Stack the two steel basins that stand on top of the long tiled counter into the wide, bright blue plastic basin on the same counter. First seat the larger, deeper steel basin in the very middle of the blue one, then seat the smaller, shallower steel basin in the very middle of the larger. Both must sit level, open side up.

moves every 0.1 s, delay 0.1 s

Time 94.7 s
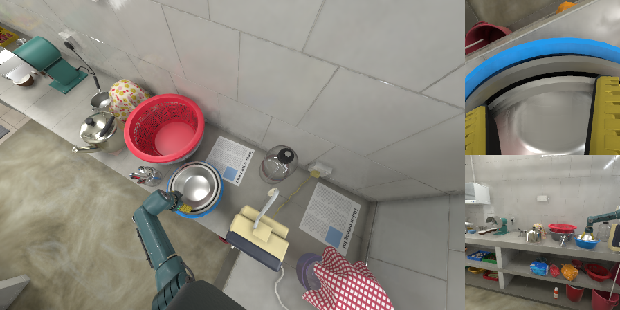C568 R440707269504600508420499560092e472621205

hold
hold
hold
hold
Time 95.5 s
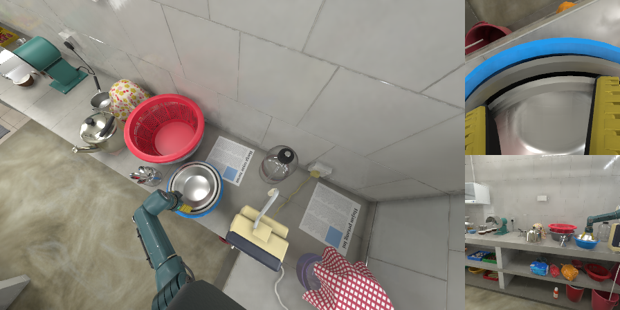C568 R440707269504600508420499560092e472621205

hold
hold
hold
R500491499
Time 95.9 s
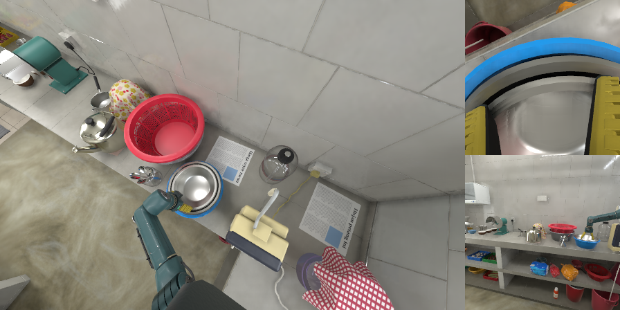C568 R440707269504600508420499560092e472621205

R499480498500500499500
R495469495503500497500
R492464490507500494500
R487464484511500491500
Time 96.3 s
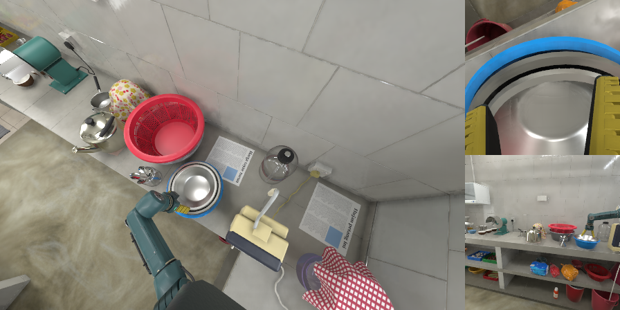C568 R439697268507599511420499560091e474620203

R484468479514501488500
R482471477515501487500
R483473478515500488500
R486478483512500491500
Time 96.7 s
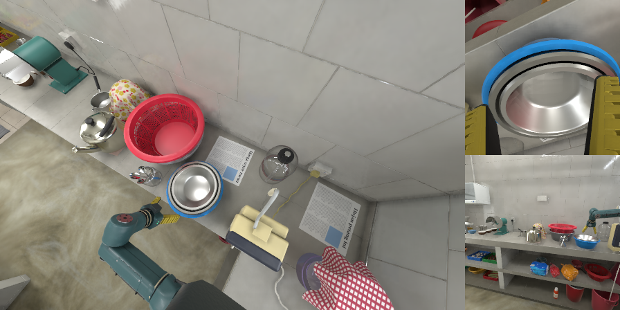C568 R432684259523592531420500560091e478618198

R491486487508500494500
R495493494504500496500
hold
hold
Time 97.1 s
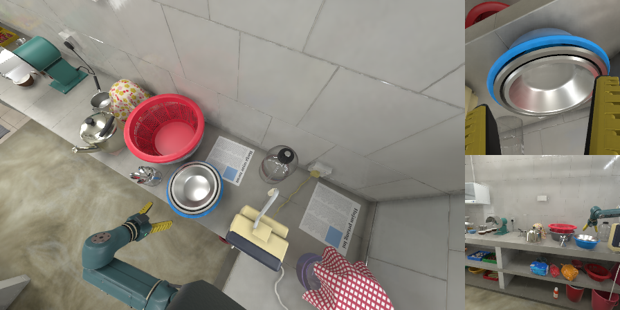C568 R429678254530586540420500560091e477618197

hold
R500500500
hold
hold
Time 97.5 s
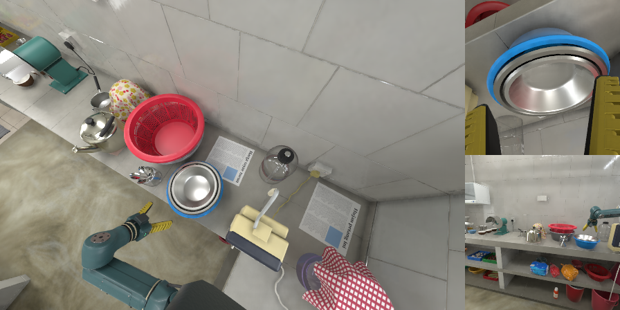C568 R429679254530586540420500560091e477618197

hold
hold
hold
hold
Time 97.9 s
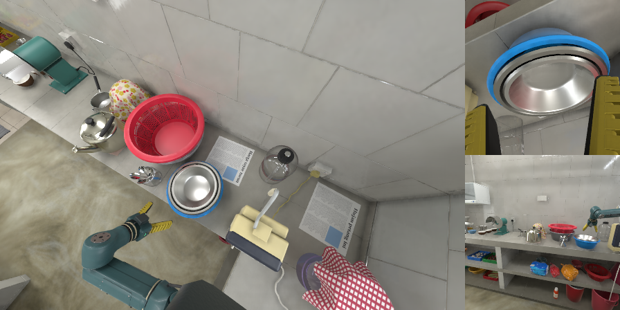C568 R429679254530586540420500560091e477618197

hold
hold
hold
hold
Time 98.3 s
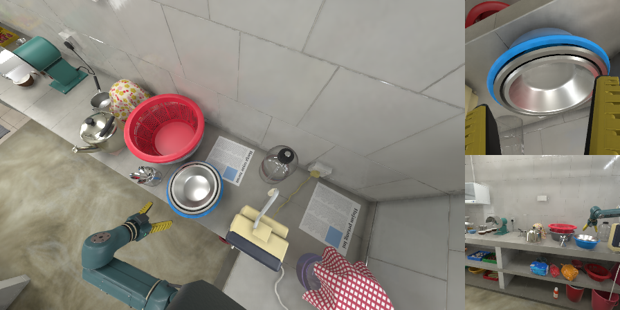C568 R429679254530586540420500560091e477618197

hold
hold
hold
hold
